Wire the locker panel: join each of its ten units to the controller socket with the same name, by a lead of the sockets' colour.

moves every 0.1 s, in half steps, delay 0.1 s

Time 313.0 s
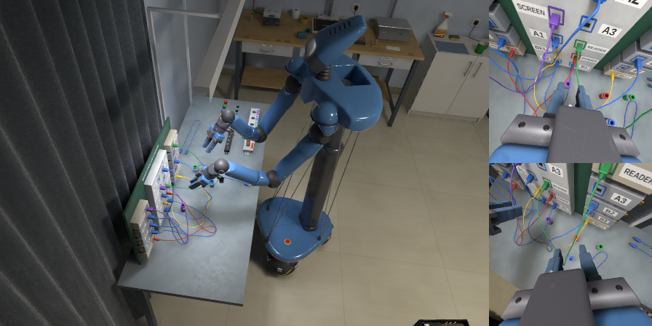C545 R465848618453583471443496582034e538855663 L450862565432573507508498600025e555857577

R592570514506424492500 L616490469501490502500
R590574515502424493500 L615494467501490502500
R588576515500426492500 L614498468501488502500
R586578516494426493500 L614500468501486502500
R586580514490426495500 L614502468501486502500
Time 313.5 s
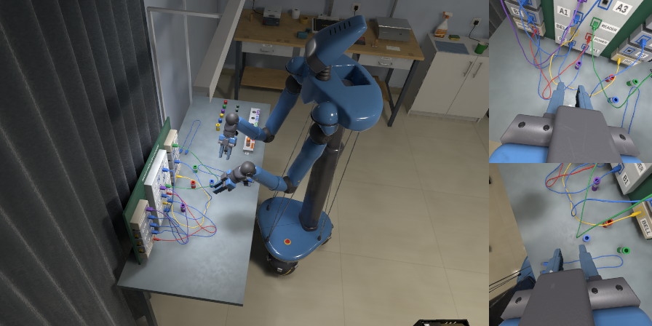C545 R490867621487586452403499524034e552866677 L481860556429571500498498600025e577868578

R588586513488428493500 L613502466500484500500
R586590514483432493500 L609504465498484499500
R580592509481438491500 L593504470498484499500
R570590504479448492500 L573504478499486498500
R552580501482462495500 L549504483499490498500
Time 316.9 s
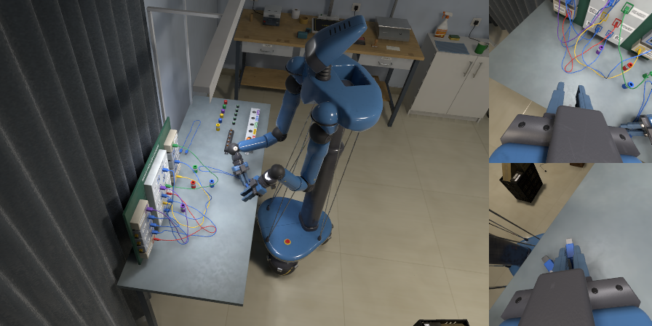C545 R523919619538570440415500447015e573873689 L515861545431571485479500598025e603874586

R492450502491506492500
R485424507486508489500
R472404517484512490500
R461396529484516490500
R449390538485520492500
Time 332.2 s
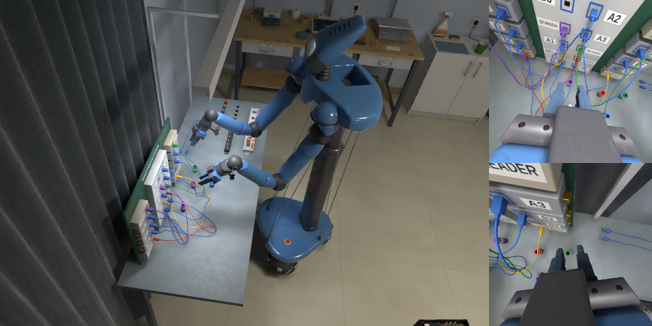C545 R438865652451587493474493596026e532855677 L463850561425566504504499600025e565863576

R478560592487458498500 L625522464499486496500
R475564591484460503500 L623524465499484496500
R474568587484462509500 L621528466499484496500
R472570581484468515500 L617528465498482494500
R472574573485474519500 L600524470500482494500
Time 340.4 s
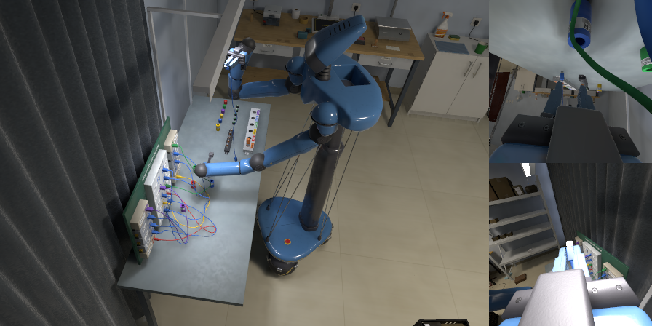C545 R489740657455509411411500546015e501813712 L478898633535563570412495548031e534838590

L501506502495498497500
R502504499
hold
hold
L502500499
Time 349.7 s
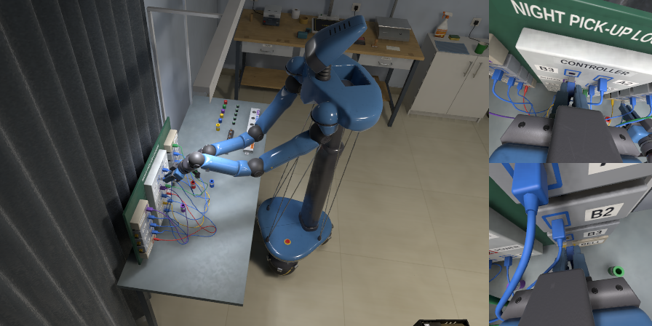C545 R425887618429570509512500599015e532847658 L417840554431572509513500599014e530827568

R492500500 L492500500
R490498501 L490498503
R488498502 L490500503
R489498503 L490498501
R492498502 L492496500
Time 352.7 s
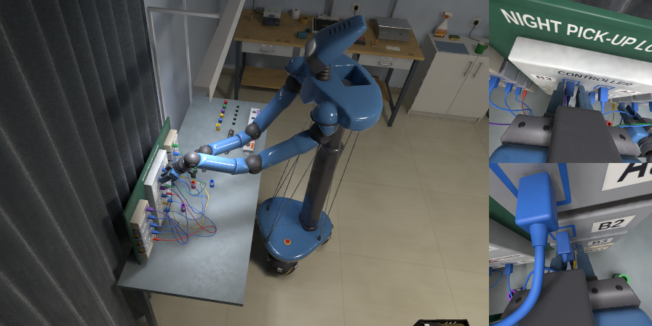C545 R421887618429570509513500599026e530845657 L413840555431572509513500599025e528824568

R556472504 L557476493
R568466517501498498500 L577476491
R576464531501496496500 L589482492499498498500
R580464549498494492500 L600494493500496500500
R578466566498494492500 L608504492500494500500
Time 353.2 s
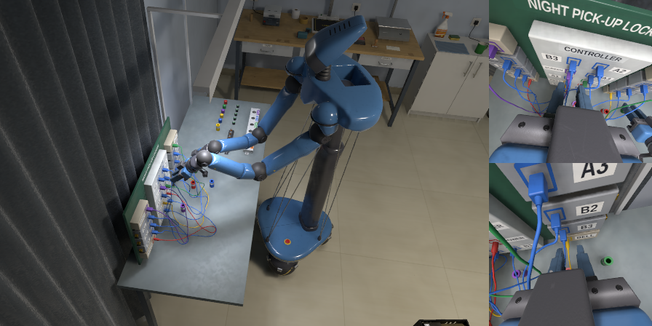C545 R438878622431572507510500599026e543858665 L432835552431572508512500599025e538839567

R575470582498490492500 L615514493500494500500
R573472591496488493500 L617520492501492502500
R571474598496486493500 L619528491501490504500
R568476603496484495500 L619532491501490504500
R565476606498482499500 L617536492501490502500
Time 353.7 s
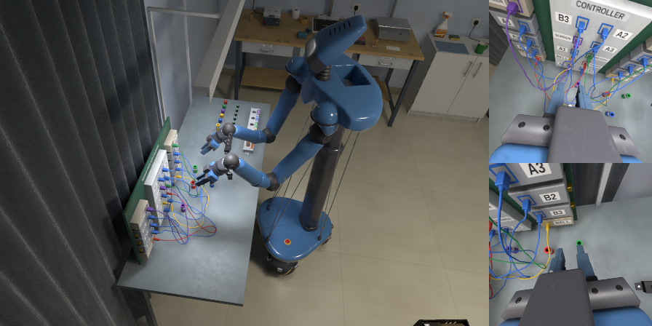C545 R456871643435576498501503600026e555867678 L461839550429570503505500600025e555855568

R562478609498482501500 L614540491501488502500
R558480610498484501500 L614544491501486502500
R556480610501486504500 L614544491500486500500
R554482611502490506500 L612546491499484498500
R549484608504492507500 L606546491501484496500
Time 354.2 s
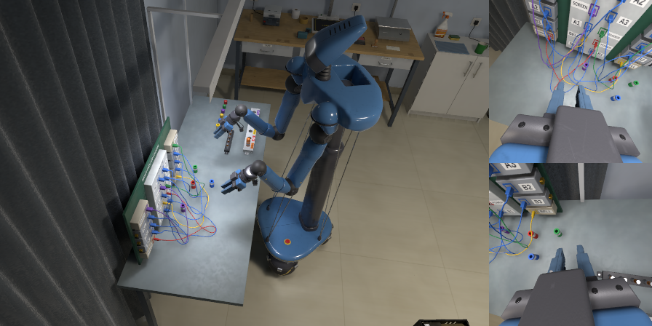C545 R473865672435575486484505599026e571873692 L492850547427568495493500600025e582869575

R541486594507496508500 L591540491501486496500
R531488576506498507500 L573534493499488496500
R520492552504500505500 L549524496499490496500
R512496532 L529516498
R505500515 L512508498501498498500
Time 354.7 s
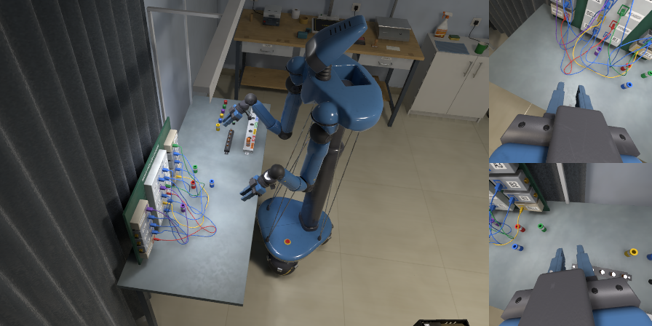C545 R484861695431571485480501598026e582874695 L515859545430570486481500598025e603874586

hold
hold
hold
hold
hold
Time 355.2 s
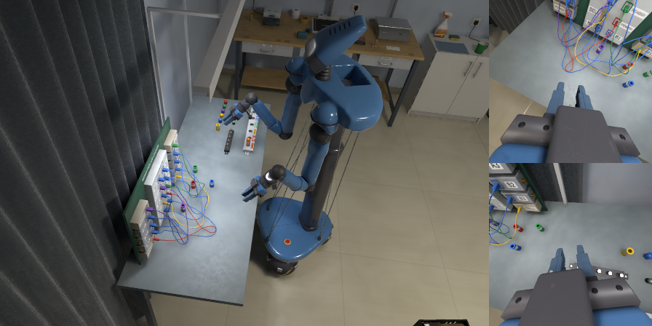C545 R485861697431571486480500598026e583874695 L516861545431571486480500598025e604874587

hold
hold
hold
hold
hold
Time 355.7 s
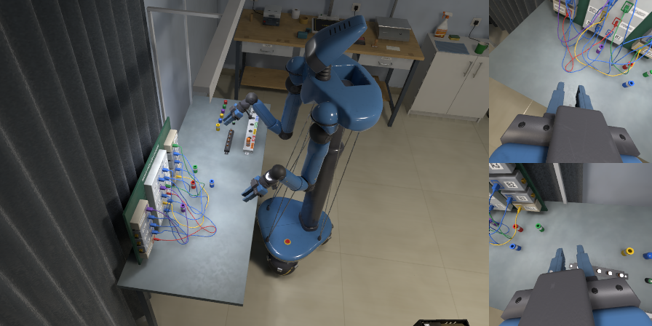C545 R485861697431571486480500598026e583874695 L516861545431571486480500598025e604874587

done
